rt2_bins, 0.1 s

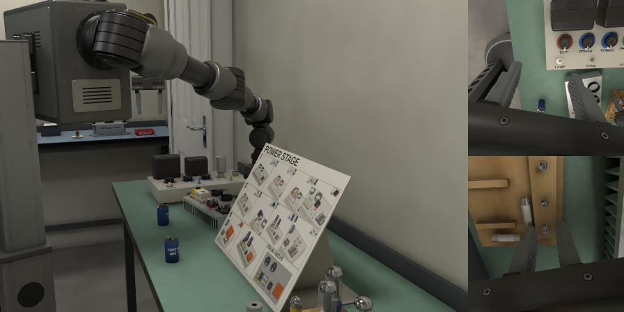R 625 -99 35, 0 0 -100, -98 18 0, 24. L 438 272 312, 0 0 -100, 82 -57 0, 60. Base. Camera -441 -1248 490, 63 76 -19, 77 -64 -1

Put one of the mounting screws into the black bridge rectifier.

0 128 128 128 128 128 128 200 128 128 128 128 128 128 116 128 128 128
